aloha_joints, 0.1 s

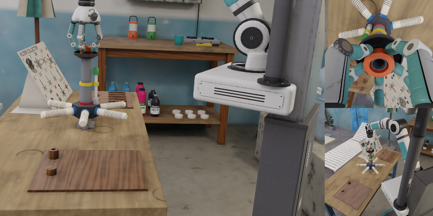R joints -11 30 83 0 67 10, 649 111 298, 0 0 -100, 100 1 0, 44, tips 0 -30 146, 29 -10 146, 18 25 146, -17 25 146, -29 -9 146. Torso joints 667. Base. Camera -267 1235 482, 44 -85 -27, -88 -47 6
[-0.184, 0.523, 1.452, 0.000, 1.163, 0.176, 0.28, 0.000, -0.030, 0.146, 0.029, -0.010, 0.146, 0.018, 0.025, 0.146, -0.017, 0.025, 0.146, -0.029, -0.009, 0.146, 0.667, 0.000, 0.000, 0.000]

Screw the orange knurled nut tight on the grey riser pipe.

[-0.181, 0.523, 1.453, 0.007, 1.161, 0.633, 0.18, 0.000, -0.007, 0.135, 0.001, 0.001, 0.130, 0.001, 0.000, 0.130, -0.001, -0.001, 0.129, 0.000, 0.000, 0.130, 0.667, 0.000, 0.000, 0.000]
